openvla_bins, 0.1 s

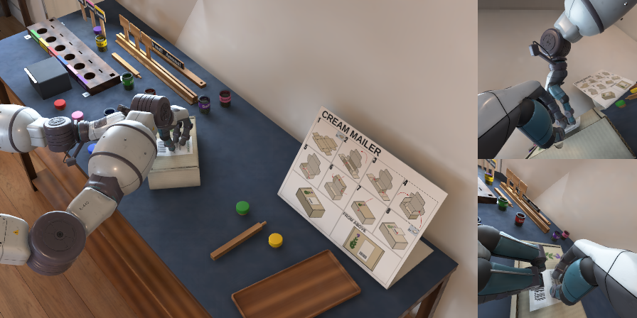R -191 -51 1782, 0 70 71, 49 -62 61, 14, tips 21 41 153, 30 75 155, 6 75 154. L -272 -58 1766, 80 33 50, -58 64 51, 18, tips 21 -38 153, 30 -77 155, 6 -77 155. Base. Camera 1324, 0 -70 -71

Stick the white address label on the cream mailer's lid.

126 121 122 128 128 128 34 128 128 128 128 128 128 128 128 128 123 116 128 126 119 137 47 129 129 128 128 125 128 128 126 128 128 128 128
